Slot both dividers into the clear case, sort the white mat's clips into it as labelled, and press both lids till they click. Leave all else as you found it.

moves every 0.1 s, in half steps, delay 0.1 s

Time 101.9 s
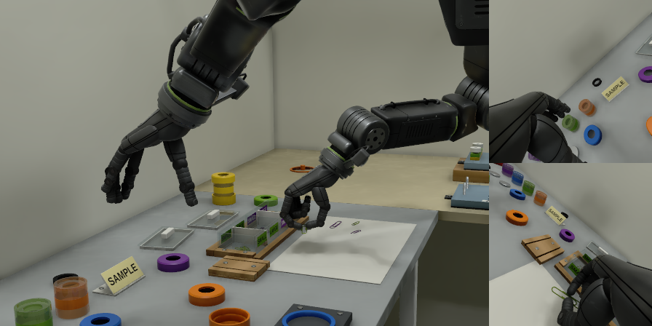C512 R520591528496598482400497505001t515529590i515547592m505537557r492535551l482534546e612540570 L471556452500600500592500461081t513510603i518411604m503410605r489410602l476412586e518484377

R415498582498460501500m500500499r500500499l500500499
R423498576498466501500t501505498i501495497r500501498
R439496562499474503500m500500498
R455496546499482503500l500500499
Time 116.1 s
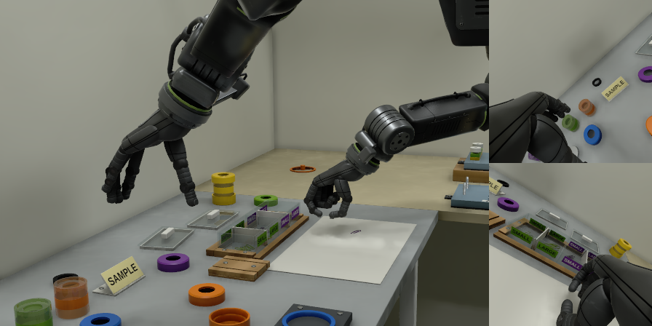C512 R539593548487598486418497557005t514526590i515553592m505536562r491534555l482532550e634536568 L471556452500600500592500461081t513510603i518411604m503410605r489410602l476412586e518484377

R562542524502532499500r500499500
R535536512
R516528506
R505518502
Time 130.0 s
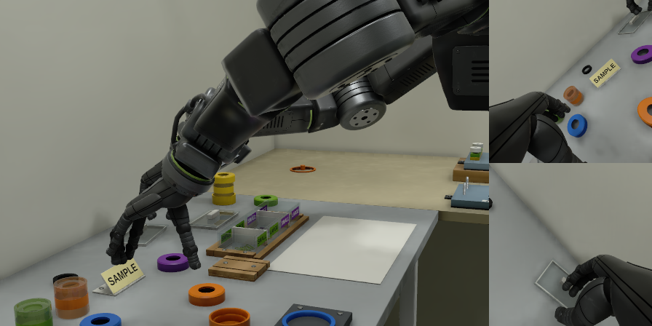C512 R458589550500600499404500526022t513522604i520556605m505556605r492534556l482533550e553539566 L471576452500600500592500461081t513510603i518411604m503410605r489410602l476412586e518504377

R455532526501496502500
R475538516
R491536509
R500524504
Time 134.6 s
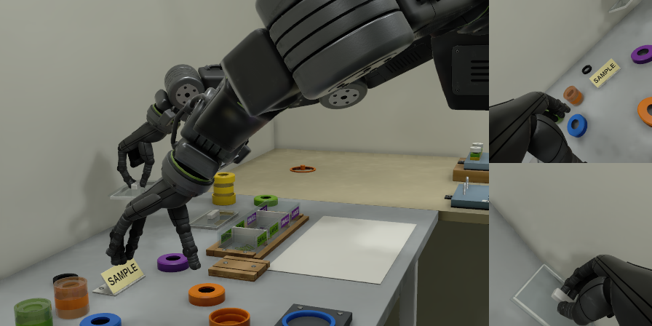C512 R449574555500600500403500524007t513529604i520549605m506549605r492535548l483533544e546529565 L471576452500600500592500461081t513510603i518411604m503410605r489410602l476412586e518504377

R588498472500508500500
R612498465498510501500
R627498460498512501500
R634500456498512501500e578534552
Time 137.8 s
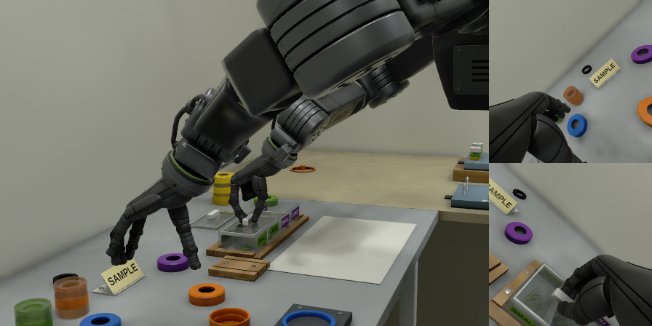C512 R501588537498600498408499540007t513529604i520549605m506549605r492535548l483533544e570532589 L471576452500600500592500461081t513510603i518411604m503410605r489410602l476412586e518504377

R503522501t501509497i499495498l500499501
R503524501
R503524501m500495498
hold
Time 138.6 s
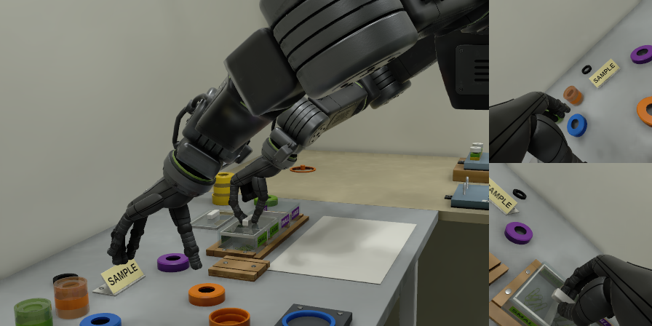C512 R501588537498600497408499540007t512528604i520548605m506548604r492535548l483532545e570533589 L472576452500600500592500461081t513510603i518411604m503410605r489410602l476412586e518504377

R504498500
R504496500
Rt500504499
R504496500
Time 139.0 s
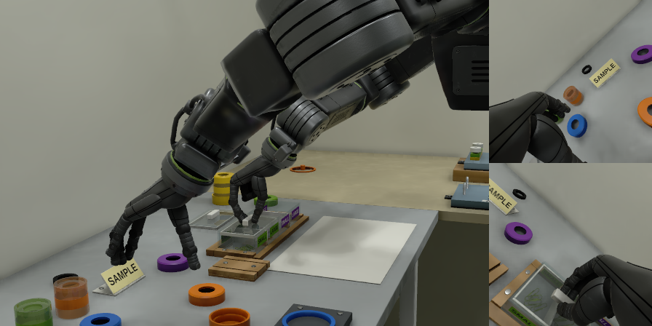C512 R501588537498600497408499540008t513528604i520548605m505548605r492535548l483532545e570533589 L471576452500600500592500461081t513510603i518411604m503410605r489410602l476412586e518504377

hold
R503496501
hold
hold
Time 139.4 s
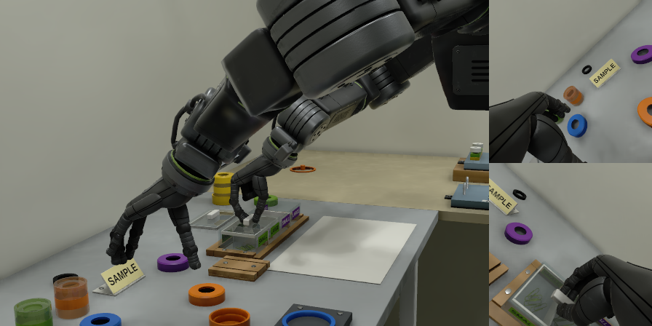C512 R501588537498600497408499540009t512527604i520548605m505548605r492535548l483532545e570533589 L471576452500600500592500461081t513510603i518411604m503410605r489410602l476412586e518504377

R503500501t500503499i500499499m500498499
R503502501t500501500i500501500m500499500
Rt500499500m500501500
R502502499t500498500i500502500m500502500
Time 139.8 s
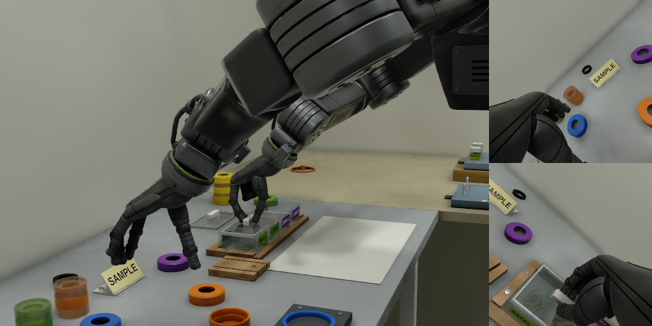C512 R501588538498600497408499540010t512526605i520549605m506548605r492535548l483532545e570533589 L471576452500600500592500461081t513510603i518411604m503410605r489410602l476412586e518504377

Rt500497500i500502500m500503500
R503500501t500497500i500503500m500503500
R503496501t500494500i500506500m500506500r500500502l500500501
R503490501r500499503l500500503
R503472501m500504500l500500502e492484506
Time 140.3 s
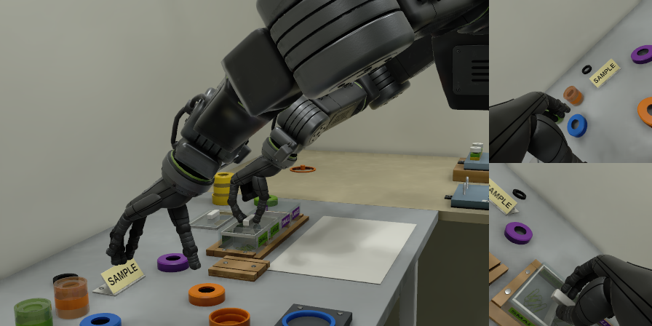C512 R501588537498600497408499540019t512522604i520554605m506554605r492535548l482532546e570533589 L471576452500600500592500461081t513510603i518411604m503410605r489410602l476412586e518504377

R499458507t500501500r500499505e487464515
R487456537l500500501e490446527
R472466571502498499500e502444532
R457480602l500500501
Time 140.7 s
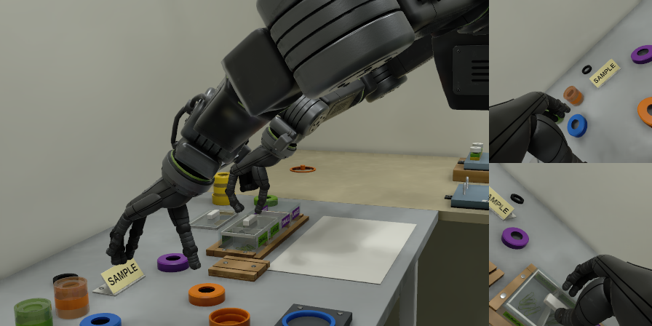C512 R499582540498600497408499540022t512521604i520556605m506556605r492533554l482532548e569526593 L471576452500600500592500461081t513510603i518411604m503410605r489410602l476412586e518504377

R450492619501498497500r499500501l500500501
R446500625501498497500
R446510625502498499500r500500501l500501501
R452524613
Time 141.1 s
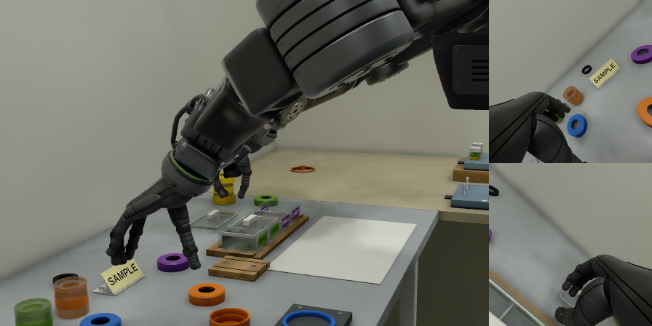C512 R492581557500600498408500539022t512522604i520556605m506556605r492533554l482532549e572521596 L471576452500600500592500461081t513510603i518411604m503410605r489410602l476412586e518504377

R458538599503498501500
R470540576
R480536556
R489522532503500501500
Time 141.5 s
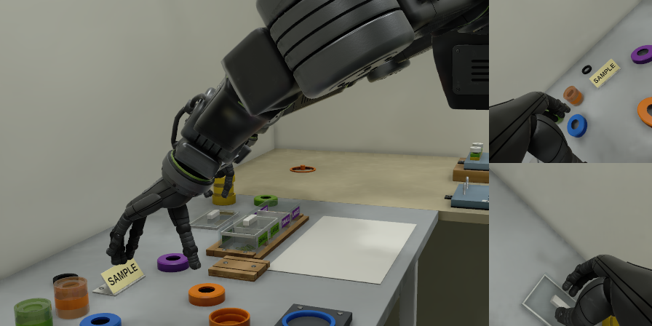C512 R484586574500600499407501538022t512522604i520556605m506556605r492533555l482533550e573520597 L471576452500600500592500461081t513510603i518411604m503410605r489410602l476412586e518504377

R496512515
hold
hold
hold
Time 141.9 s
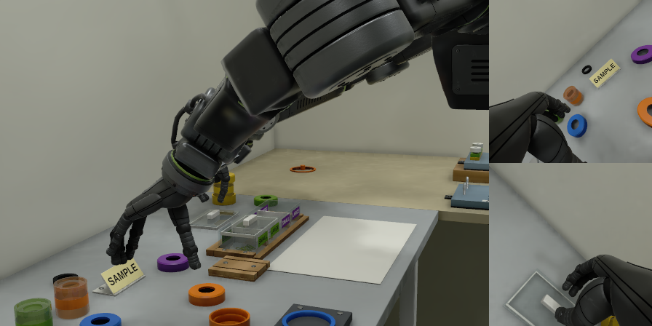C512 R483589579500600500407500537022t512522604i520556605m506556605r492533555l482533550e572521596 L471576452500600500592500461081t513510603i518411604m503410605r489410602l476412586e518504377

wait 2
R504516498
R504532498
R504542498
R502538499
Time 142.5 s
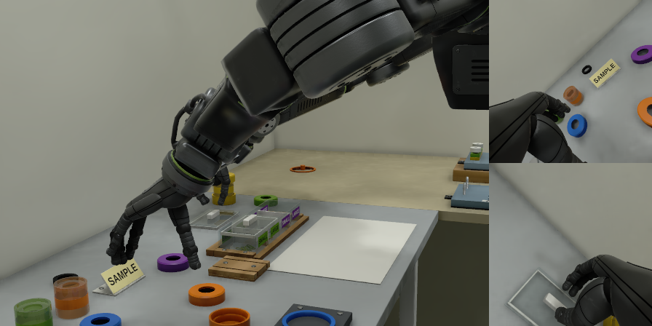C512 R483591578500600500407500537022t512522604i520556605m506556605r492533555l482533550e572523596 L471576452500600500592500461081t513510603i518411604m503410605r489410602l476412586e518504377

R504526498
R502512499500500500500
R502502499
hold
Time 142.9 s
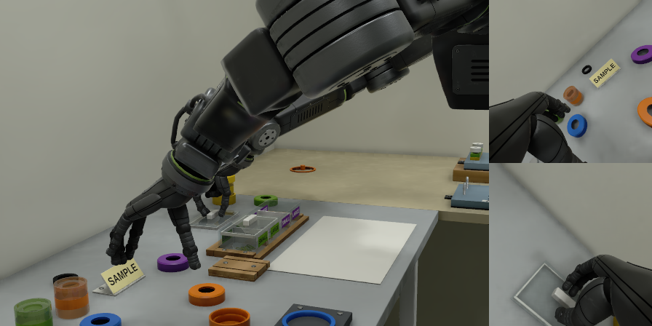C512 R483596578500600500407500537022t512522604i520556605m506556605r492533555l482533550e571525594 L471576452500600500592500461081t513510603i518411604m503410605r489410602l476412586e518504377

hold
Rt500505500i500497500m500496500
hold
Rt500505500i500497500m500495500
Rt500504500i500497500m500495500
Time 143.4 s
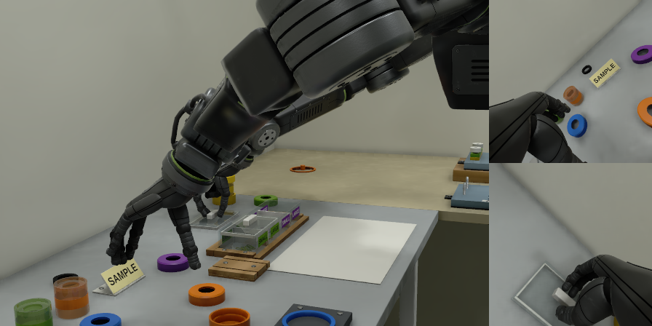C512 R483596578500600500407500537015t512526604i520554605m506553605r492533555l482533550e571525594 L471576452500600500592500461081t513510603i518411604m503410605r489410602l476412586e518504377

Rt500504500i500497500m500495500
Rt500504500i500497500m500495500
Rt500499500i500496501m499500500
hold
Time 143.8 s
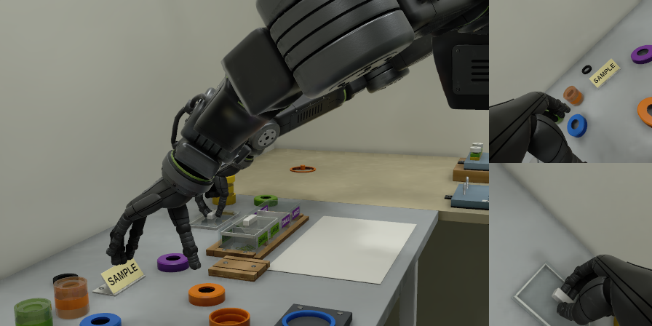C512 R483596578500600500407500537010t512528605i520551605m506550606r492533555l482533550e571525594 L471576452500600500592500461081t513510603i518411604m503410605r489410602l476412586e518504377

Rt500504499i499500500m500498499
Rt501511497i499499498m500495498
Rt502516495i499496497m500492497r500500498l501500498
Rt502517494i499493497m499491496
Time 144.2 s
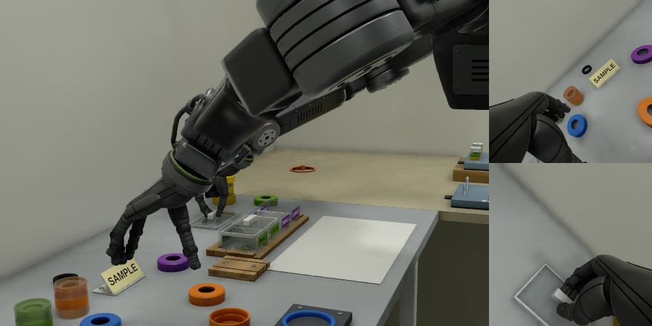C512 R483596578500600500407500537009t512528605i520550605m505549605r492533555l482533550e571525594 L471576452500600500592500461081t513510603i518411604m503410605r489410602l476412586e518504377

R503494501r500500497
R503486501t501515495l501500498
R503474501r500500498
R502458499r500500498l500500498
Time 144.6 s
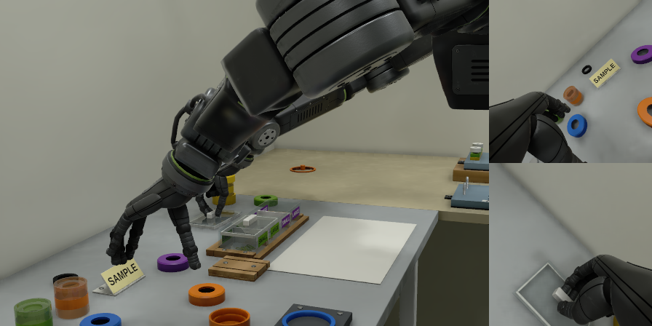C512 R483596578500600500407500537007t513529604i520550605m505548605r492533552l483533547e571525594 L471576452500600500592500461081t513510603i518411604m503410605r489410602l476412586e518504377

R502444499
R502434499r500500498l500500498
R503442501
hold
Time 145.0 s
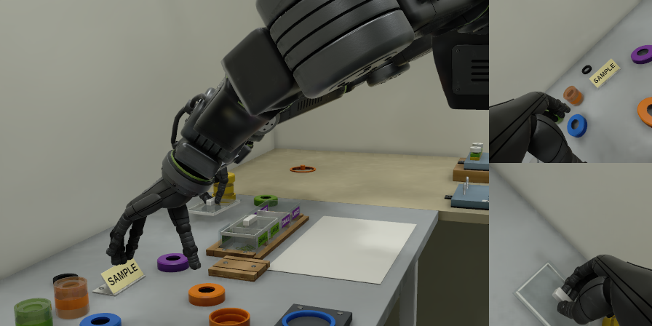C512 R483588578500600500407500537007t513529604i520550605m504548605r492533550l482533545e572522596 L471576452500600500592500461081t513510603i518411604m503410605r489410602l476412586e518504377

R502484499t500515495r499501498l500501499
hold
hold
hold
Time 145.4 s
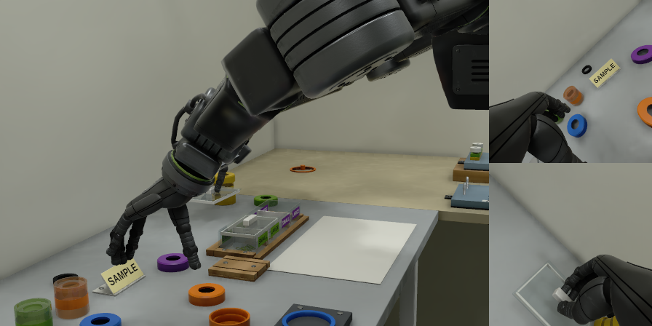C512 R483583578500600500407500537007t512529605i520550605m504548605r492534548l482534544e573520597 L471576452500600500592500461081t513510603i518411604m503410605r489410602l476412586e518504377

Ri499494498r500501499l501499501
hold
hold
Rl501499501
hold
Rl501499501
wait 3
R526498490500498500500
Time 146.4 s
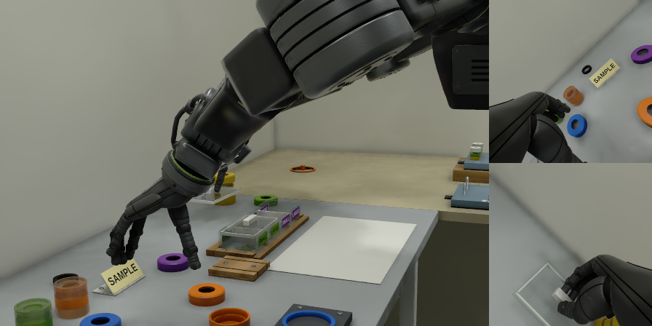C512 R483583578500600500407500537007t512529605i520550605m504549605r492535548l483532545e573520597 L471576452500600500592500461081t513510603i518411604m503410605r489410602l476412586e518504377

R551496478e527494516
R584496462502496499500e547494524
R603498451502496499500e557496526
R614500446501494497500e562500524
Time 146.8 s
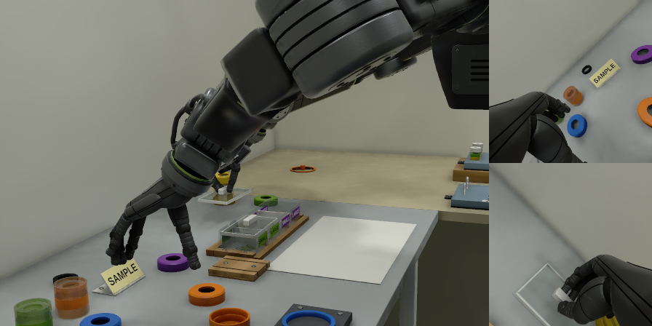C512 R494583573500600501407500536007t512529605i520550605m504549605r492535548l483532545e580519601 L471576452500600500592500461081t513510603i518411604m503410605r489410602l476412586e518504377

R612500447e560502520
R596500455499496498500e552500515
R576500464
R547504478
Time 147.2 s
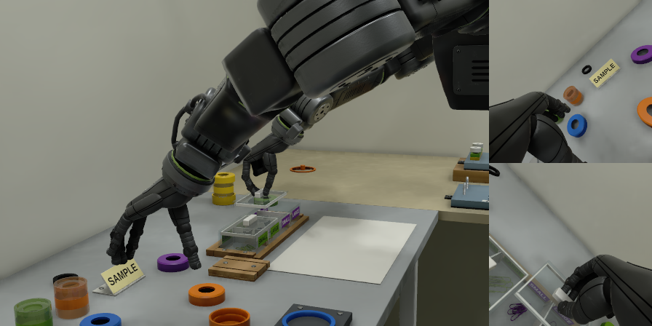C512 R510583565500600501406500534007t512529605i520550605m504549605r492535548l483532545e589519604 L472576452500600500592500461081t513510603i518411604m503410605r489410602l476412586e518504377

R524510489
R507512497
R504512498
hold
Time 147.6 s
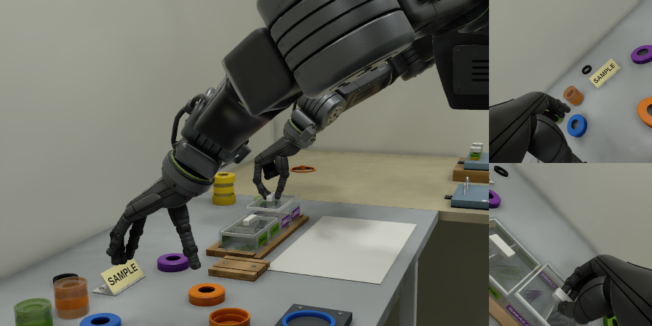C512 R513584564501600501406501534007t512529605i520550605m504549605r492535548l483532545e590520604 L471576452500600500592500461081t513510603i518411604m503410605r489410602l476412586e518504377

hold
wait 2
R500500500500498500500
R500502500
R502506499
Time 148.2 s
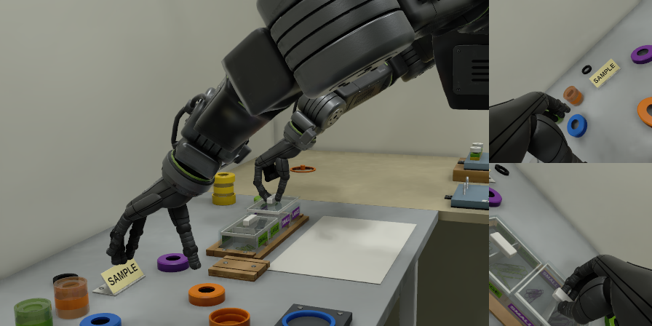C512 R513585564501600501406501533007t512529605i520550605m504549605r492535548l483532545e590520604 L471576452500600500592500461081t513510603i518411604m503410605r489410602l476412586e518504377

R503508501
R503508501
R503508501
R502508499
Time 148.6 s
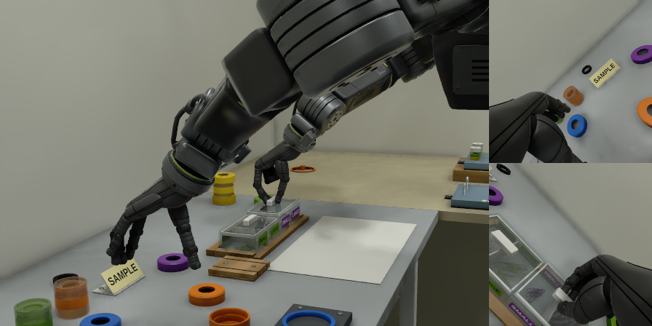C512 R513586564501600501405501533007t512529605i520550605m504549605r492535548l483532545e590521604 L471576452500600500592500461081t513510603i518411604m503410605r489410602l476412586e518504377

R502508499
R502506499
hold
hold
R503508501
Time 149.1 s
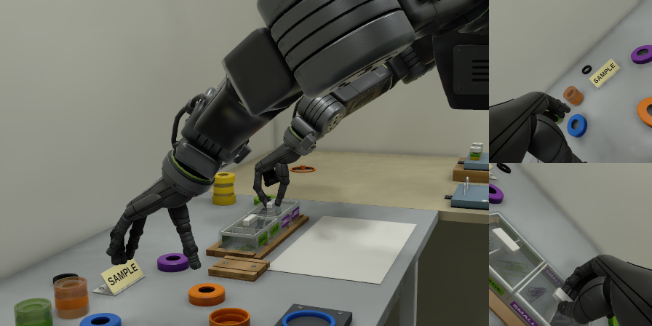C512 R513588564501600501406501533007t512529605i519550605m504548605r492535548l483532545e590521603 L472576452500600500592500461081t513510603i518411604m503410605r489410602l476412586e518504377

R503512501
R503516501
R503522501l500500501
R503524501t500509497m500493497
R503524501
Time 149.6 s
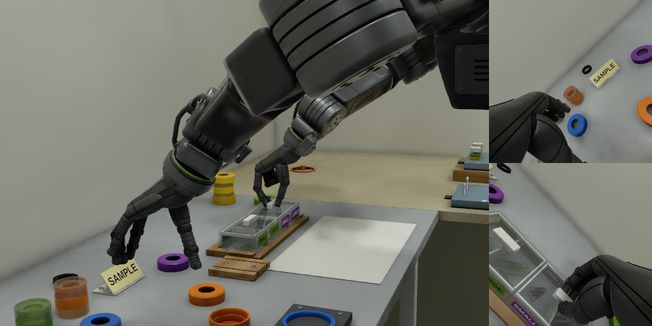C512 R513588564501600501405500533007t512529604i519550605m504548605r492535548l483532545e590522603 L472576452500600500592500461081t513510603i518411604m503410605r489410602l476412586e518504377

R503524501
hold
R503516501
R503508501
R503502501
R503498501
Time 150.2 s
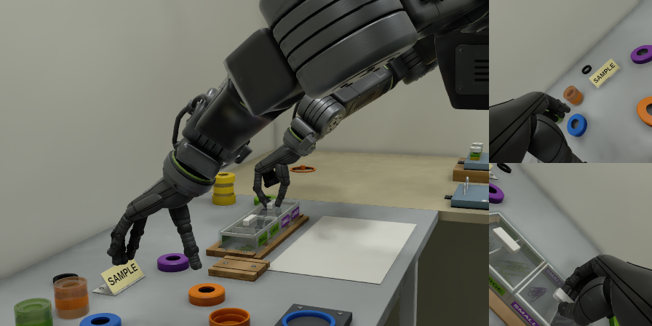C512 R512588564501600501406501533007t512529604i519549605m505548605r492535547l482532546e590522603 L472576452500600500592500461081t513510603i518411604m503410605r489410602l476412586e518504377

R504496500
R504494500
hold
Rt500509497
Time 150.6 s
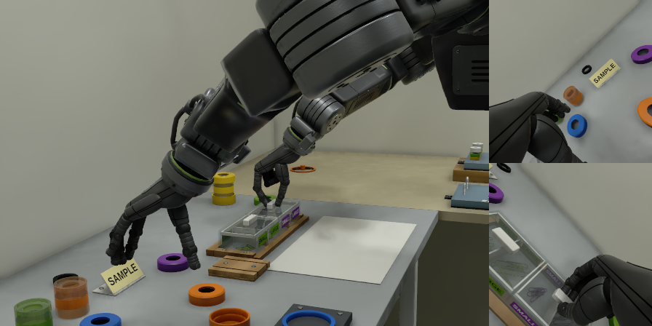C512 R513588564501600501406501533008t512528605i519549605m505548605r492535547l482532546e590522603 L471576452500600500592500461081t513510603i518411604m503410605r489410602l476412586e518504377

hold
Rt499508498
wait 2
R502500499t500504499i500498499m500497499
R502502499t500501500i500501500m500501500
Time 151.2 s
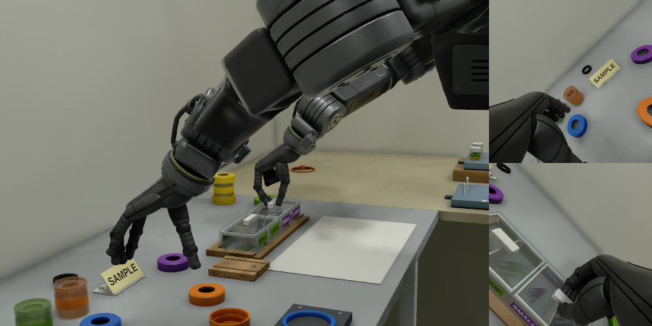C512 R513587564501600501406501533008t512527605i519549604m505547605r492535547l482532546e590522603 L471576452500600500592500461081t513510603i518411604m503410605r489410602l476412586e518504377

Rt500499500
Rt500498500i500502500m500502500
Rt500498500i500502500m500502500
Rt500497500i500503500m500503500
R503496501t500493500i500509501m500510500r500499503l500500501
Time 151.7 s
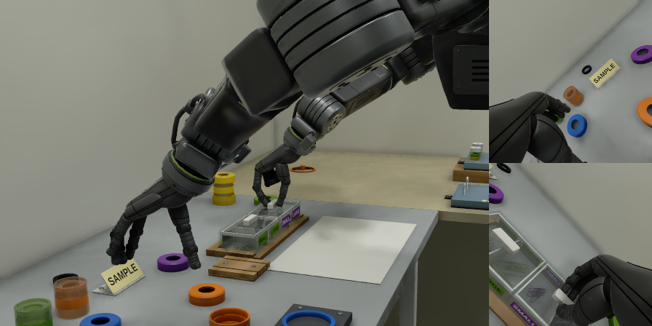C512 R513588564501600501406501533013t512525605i519551605m505550605r492535547l482532546e590522603 L471576452500600500592500461081t513510603i518411604m503410605r489410602l476412586e518504377

R503490501t500488500i500514501m500515500
R503476501500498500500t501485499i500517500m500518500l500501503
R505464502i500511500r500500505
R521452508500496500500l500501502
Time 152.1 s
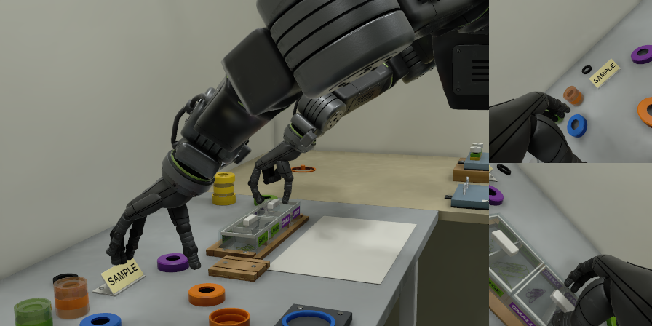C512 R513586564501600501405501532042t512512605i519567605m505567605r492534550l482532548e591521603 L471576452500600500592500461081t513510603i518411604m503410605r489410602l476412586e518504377

R543446515500492500500m501502500
R567446526500488500500i500501500r500500502l500500501
R586450532500484500500
R590456535500486500500
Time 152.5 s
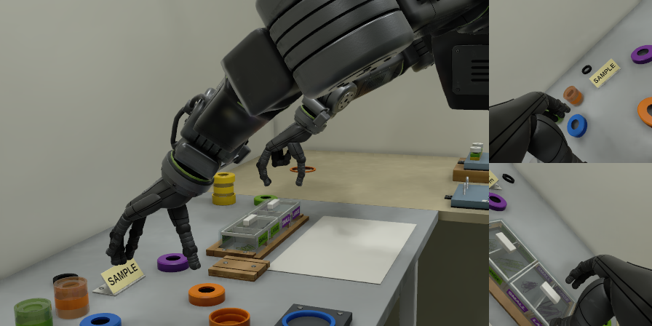C512 R520577567501600501404501528050t513508604i520570605m506571605r492534555l482533549e597516607 L471576452500600500592500461081t513510603i518411604m503410605r489410602l476412586e518504377

R583462531500486500500
R567470526499490498500
R551476520499492498500
R532486511
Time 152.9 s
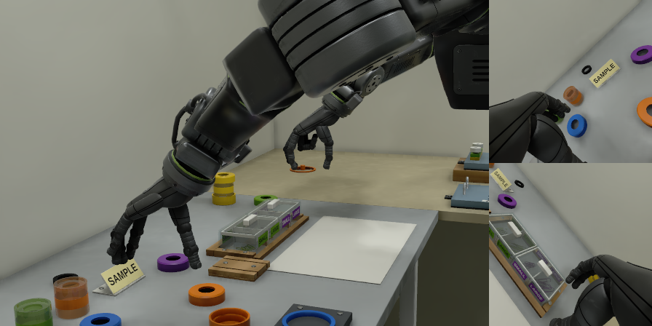C512 R533571572501600501402501520050t513508604i520570605m506571605r492534555l482533550e614507609 L472576452500600500592500461081t513510603i518411604m503410605r489410602l476412586e518504377

hold
hold
hold
hold
